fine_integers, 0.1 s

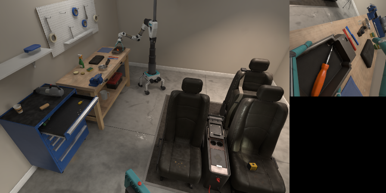R 640 -217 546, 45 56 -69, 89 -28 36, 175, tips 0 -102 194, 108 63 182, -99 61 189. Base. Camera 1512 2783 1748, -34 -72 -60, -90 43 0
64035,-21679,54629,-21137,-17853,-11540,17490,0,-10219,19369,10771,6252,18204,-9856,6136,18877,0,0,0

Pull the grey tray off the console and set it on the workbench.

63992,-21627,53580,-21234,-17874,-11467,17490,0,-8202,19920,10772,6259,18197,-7992,4129,19936,0,-9,0
